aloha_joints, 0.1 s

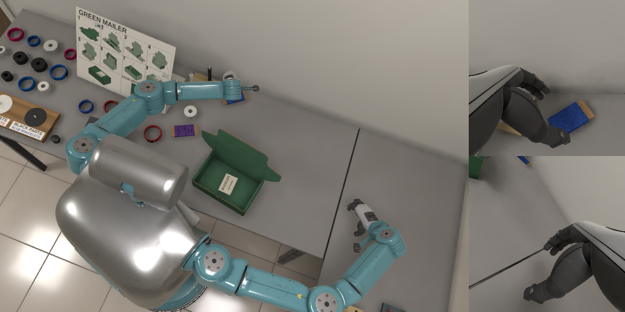R joints 89 74 -84 66 121 -65 -62, 516 -508 136, 0 0 -100, 71 71 0, 72, tips 15 3 125, 21 90 126, 4 91 125. L joints 80 13 -75 62 30 -89 108, 677 153 85, 18 -11 -98, -54 -84 0, 72, tips 15 -3 125, 21 -90 126, 4 -90 125. Torso joints 272. Base. Camera 14 -296 1381, 31 19 -93, 63 -77 5
[1.400, 0.219, -1.311, 1.075, 0.528, -1.555, 1.885, 0.75, 0.015, -0.003, 0.125, 0.021, -0.090, 0.126, 0.004, -0.090, 0.125, 1.545, 1.299, -1.462, 1.151, 2.117, -1.136, -1.081, 0.75, 0.015, 0.003, 0.125, 0.021, 0.090, 0.126, 0.004, 0.091, 0.125, 0.272, 0.000, 0.000, 0.000]

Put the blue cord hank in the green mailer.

[1.355, 0.183, -1.322, 0.981, 0.494, -1.473, 1.887, 0.75, 0.016, -0.003, 0.125, 0.021, -0.090, 0.126, 0.004, -0.090, 0.125, 1.545, 1.299, -1.462, 1.152, 2.116, -1.136, -1.081, 0.75, 0.015, 0.003, 0.125, 0.021, 0.090, 0.126, 0.004, 0.091, 0.125, 0.272, 0.000, 0.000, 0.000]
